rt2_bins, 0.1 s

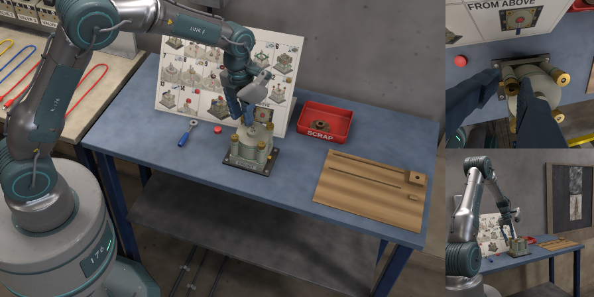R 452 406 111, 19 -8 -98, 91 -36 21, 29. Base. Camera 730 -508 1055, -24 62 -75, 94 35 -1

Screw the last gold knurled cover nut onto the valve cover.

0 128 128 129 128 129 130 172 128 128 128
